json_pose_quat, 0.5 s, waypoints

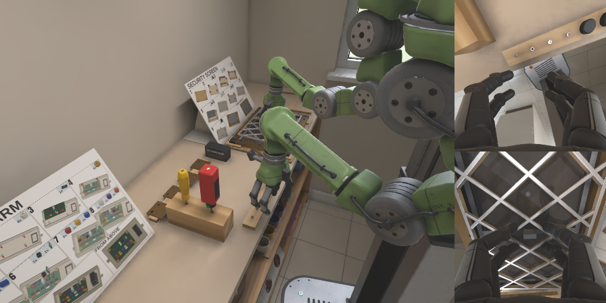R 355 -510 50, 4 2 -100, 98 -21 4, 38, tips 20 -27 146, 18 27 146, -18 26 146, -18 -27 145. L 303 32 94, 0 0 -100, -57 -82 0, 55, tips 18 35 146, 18 -35 146, -18 -35 146, -18 36 146. Base. Camera 274 640 676, 20 -80 -56, -97 -23 -3
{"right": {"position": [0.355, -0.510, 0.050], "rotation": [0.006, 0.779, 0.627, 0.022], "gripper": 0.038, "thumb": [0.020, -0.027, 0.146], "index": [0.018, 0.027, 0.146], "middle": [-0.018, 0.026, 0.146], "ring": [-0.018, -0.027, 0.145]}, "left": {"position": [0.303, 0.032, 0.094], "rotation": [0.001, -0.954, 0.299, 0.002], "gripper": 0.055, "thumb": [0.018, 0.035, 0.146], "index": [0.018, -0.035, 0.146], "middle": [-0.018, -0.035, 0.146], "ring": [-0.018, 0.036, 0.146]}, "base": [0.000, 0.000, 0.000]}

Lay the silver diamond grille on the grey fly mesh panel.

{"right": {"position": [0.355, -0.510, 0.043], "rotation": [0.009, 0.777, 0.629, 0.028], "gripper": 0.023, "thumb": [0.017, -0.003, 0.137], "index": [0.026, -0.008, 0.130], "middle": [-0.010, -0.007, 0.131], "ring": [-0.010, 0.008, 0.130]}, "left": {"index": [0.018, -0.036, 0.146], "middle": [-0.018, -0.036, 0.146]}}
